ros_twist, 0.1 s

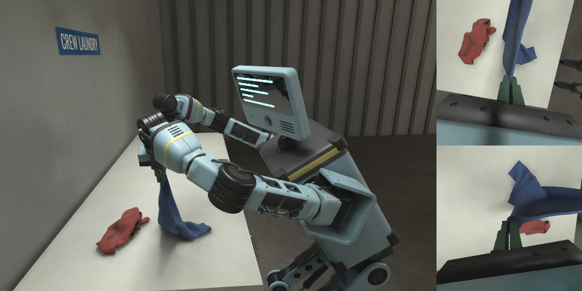R 587 -125 1107, 1 0 -100, 3 100 0, 5. L 588 90 1098, 0 -34 -94, -100 0 0, 4. Base. Camera 435 1009 1489, -4 -95 -29, -100 5 -2

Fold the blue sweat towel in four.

right_twist: {linear: {x: 0.000, y: 0.000, z: 0.000}, angular: {x: 0.00, y: 0.00, z: 0.00}}
right_gripper: {position: 0.004}
left_twist: {linear: {x: 0.002, y: -0.004, z: 0.004}, angular: {x: 0.00, y: 0.00, z: 0.00}}
left_gripper: {position: 0.006}
cmd_vel: {linear: {x: -0.042, y: -0.046}, angular: {z: 0.00}}
